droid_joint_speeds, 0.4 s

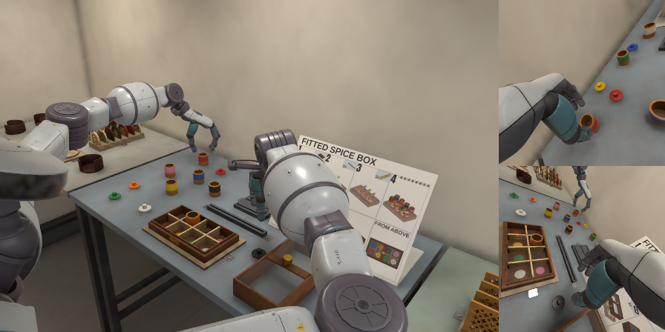R joints 129 21 -80 96 85 -64 13, 744 174 944, 0 1 -100, 45 89 1, 52, tips 21 22 154, 34 94 155, 9 94 155. L joints -37 118 65 41 127 -58 -42, 853 780 881, 1 0 -100, -98 21 -1, 52, tips 21 -22 153, 30 -94 155, 6 -94 154. Torso joints 253. Base. Camera 238 -608 1511, 47 77 -43, 86 -51 1

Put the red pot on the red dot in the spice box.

[0.00, 0.00, 0.00, 0.00, 0.00, 0.00, 0.00, 0.56, 0.000, 0.000, 0.000, 0.000, 0.000, 0.000, 0.000, 0.000, 0.000, -0.09, -0.02, 0.00, 0.04, 0.03, 0.08, -0.05, 0.67, 0.000, -0.018, 0.000, 0.000, 0.020, 0.000, 0.000, 0.019, 0.000, 0.000, 0.000, 0.000, 0.000]
